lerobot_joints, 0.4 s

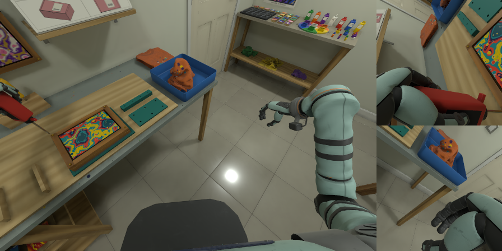R joints 15 36 18 126 92 -123 40, 422 -333 156, 0 0 -100, 94 34 0, 21, tips 13 23 105, 18 57 105, 4 56 105. L joints 23 66 19 89 100 -104 -2, 486 542 243, 10 27 -96, -89 46 4, 34, tips 27 -14 104, 17 -62 106, 3 -59 104. Torso joints 258. Base. Camera 126 -5 574, 58 -6 -82, -8 -100 1
{"right_j1.pos": 15.0, "right_j2.pos": 35.7, "right_j3.pos": 17.5, "right_j4.pos": 125.7, "right_j5.pos": 92.0, "right_j6.pos": -123.0, "right_j7.pos": 40.4, "right_grip.pos": 26, "right_thumb_x.pos": 12.6, "right_thumb_y.pos": 22.6, "right_thumb_z.pos": 104.6, "right_index_x.pos": 18.1, "right_index_y.pos": 56.7, "right_index_z.pos": 104.9, "right_middle_x.pos": 3.5, "right_middle_y.pos": 56.1, "right_middle_z.pos": 105.4, "left_j1.pos": 23.4, "left_j2.pos": 66.0, "left_j3.pos": 19.3, "left_j4.pos": 89.4, "left_j5.pos": 99.8, "left_j6.pos": -103.6, "left_j7.pos": -2.5, "left_grip.pos": 42, "left_thumb_x.pos": 27.3, "left_thumb_y.pos": -13.7, "left_thumb_z.pos": 104.0, "left_index_x.pos": 16.8, "left_index_y.pos": -61.6, "left_index_z.pos": 106.4, "left_middle_x.pos": 2.5, "left_middle_y.pos": -58.7, "left_middle_z.pos": 104.4, "t1.pos": 258.1, "forward.pos": 0.0, "left.pos": 0.0, "turn_left.pos": 0.0}

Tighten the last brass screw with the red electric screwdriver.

{"right_j1.pos": 15.0, "right_j2.pos": 35.6, "right_j3.pos": 17.6, "right_j4.pos": 125.7, "right_j5.pos": 91.9, "right_j6.pos": -123.0, "right_j7.pos": 40.3, "right_grip.pos": 27, "right_thumb_x.pos": 12.6, "right_thumb_y.pos": 22.6, "right_thumb_z.pos": 104.6, "right_index_x.pos": 18.0, "right_index_y.pos": 57.3, "right_index_z.pos": 105.2, "right_middle_x.pos": 3.5, "right_middle_y.pos": 56.0, "right_middle_z.pos": 105.3, "left_j1.pos": 22.8, "left_j2.pos": 65.9, "left_j3.pos": 19.5, "left_j4.pos": 90.5, "left_j5.pos": 99.7, "left_j6.pos": -103.5, "left_j7.pos": -1.8, "left_grip.pos": 23, "left_thumb_x.pos": 23.5, "left_thumb_y.pos": -32.9, "left_thumb_z.pos": 100.0, "left_index_x.pos": 17.0, "left_index_y.pos": -43.8, "left_index_z.pos": 101.7, "left_middle_x.pos": 2.7, "left_middle_y.pos": -55.9, "left_middle_z.pos": 103.4, "t1.pos": 258.1, "forward.pos": 0.1, "left.pos": 0.1, "turn_left.pos": 0.0}
